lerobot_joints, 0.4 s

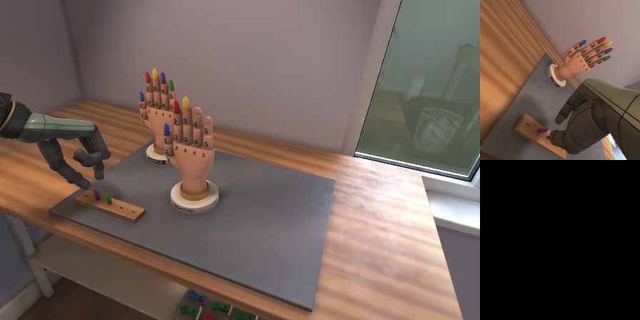R joints -24 1 111 -35 -80 20, 561 78 843, 6 -34 -94, 99 -10 10, 5, tips 19 39 148, 21 73 150, 8 52 90, -13 49 80. Torso joints 656. Base. Camera 220 -391 1206, 80 32 -52, 40 -91 6
{"j1.pos": -23.8, "j2.pos": 0.7, "j3.pos": 110.5, "j4.pos": -35.0, "j5.pos": -80.0, "j6.pos": 20.2, "grip.pos": 4, "thumb_x.pos": 18.9, "thumb_y.pos": 38.9, "thumb_z.pos": 148.5, "index_x.pos": 21.1, "index_y.pos": 73.0, "index_z.pos": 149.9, "middle_x.pos": 8.4, "middle_y.pos": 52.2, "middle_z.pos": 89.5, "ring_x.pos": -13.3, "ring_y.pos": 48.7, "ring_z.pos": 79.6, "t1.pos": 656.5, "forward.pos": 0.0, "left.pos": 0.0, "turn_left.pos": 0.0}

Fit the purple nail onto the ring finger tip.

{"j1.pos": -23.6, "j2.pos": 0.3, "j3.pos": 109.6, "j4.pos": -34.9, "j5.pos": -78.9, "j6.pos": 20.9, "grip.pos": 4, "thumb_x.pos": 18.9, "thumb_y.pos": 38.3, "thumb_z.pos": 148.4, "index_x.pos": 20.9, "index_y.pos": 73.7, "index_z.pos": 150.0, "middle_x.pos": 8.3, "middle_y.pos": 52.3, "middle_z.pos": 89.7, "ring_x.pos": -13.3, "ring_y.pos": 48.6, "ring_z.pos": 78.9, "t1.pos": 656.4, "forward.pos": 0.0, "left.pos": 0.0, "turn_left.pos": 0.0}
